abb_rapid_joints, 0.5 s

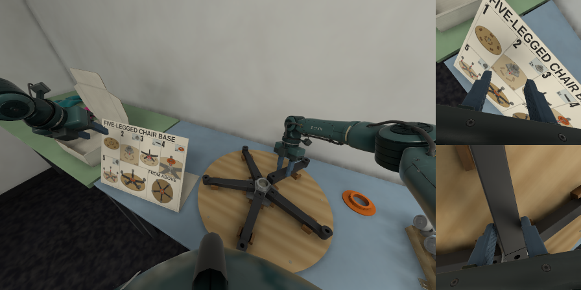R joints 86 33 -114 53 -66 86 80, 517 -304 85, -35 8 -93, -86 -43 29, 36. L joints 95 79 -85 113 73 -68 51, 512 379 307, 61 0 -79, 19 -97 15, 48. Torso joints 420. Base. Camera 115 -3 578, 77 -3 -64, -4 -100 0
T_ROB_R: MoveAbsJ [86.3,33.5,-114.2,52.9,-65.5,85.9,80.4], vmax, fine, tool0;
T_ROB_R: g_MoveTo 36.2;
T_ROB_L: MoveAbsJ [95.2,78.9,-85.2,112.6,73.4,-67.7,50.5], vmax, fine, tool0;
T_ROB_L: g_MoveTo 48.4;
Set_torso [420.3];
Set_base [0.0,0.0,0.0];

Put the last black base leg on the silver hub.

T_ROB_R: MoveAbsJ [86.0,33.8,-114.2,54.2,-65.6,85.0,81.7], vmax, fine, tool0;
T_ROB_R: g_MoveTo 0.0;
Set_base [-0.2,-0.2,0.0];
